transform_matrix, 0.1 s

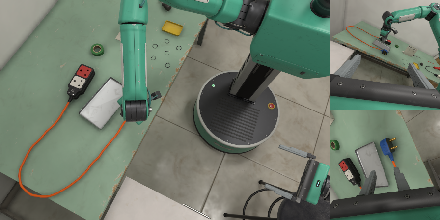R 512 -503 163, -30 -30 -91, 36 84 -40, 41. L 580 8 340, -9 -97 -24, -96 2 27, 110. Camera 809 -270 1097, -34 -11 -93, -36 93 2
right matrix: -0.884 0.361 -0.295 0.512 0.445 0.844 -0.300 -0.503 0.141 -0.397 -0.907 0.163; gripper: 0.041
left matrix: 0.255 -0.963 -0.090 0.580 -0.252 0.024 -0.967 0.008 0.934 0.269 -0.237 0.340; gripper: 0.110

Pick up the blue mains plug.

right matrix: -0.899 0.213 -0.383 0.514 0.355 0.866 -0.352 -0.511 0.257 -0.453 -0.854 0.109
left matrix: 0.254 -0.963 -0.091 0.581 -0.251 0.025 -0.968 0.008 0.934 0.268 -0.235 0.341
